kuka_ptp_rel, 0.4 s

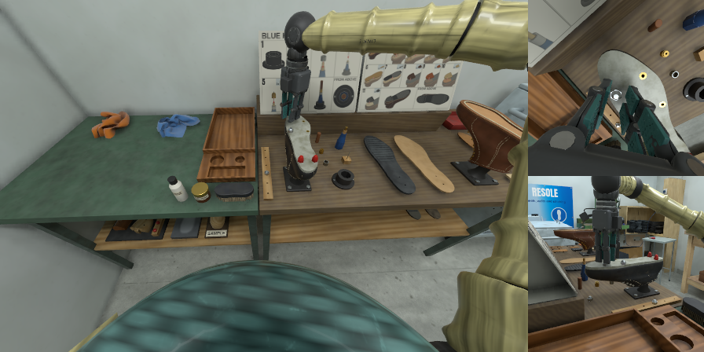R joints 120 26 72 96 117 84 105, 732 -7 172, 0 0 -100, -66 -75 0, 25. Torso joints 455. Camera 129 10 501, 66 9 -75, 13 -99 0

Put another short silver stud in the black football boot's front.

PTP_REL {A1 0.29, A2 0.44, A3 4.53, A4 7.77, A5 0.07, A6 0.71, A7 -17.74}
GRIP(28.9)
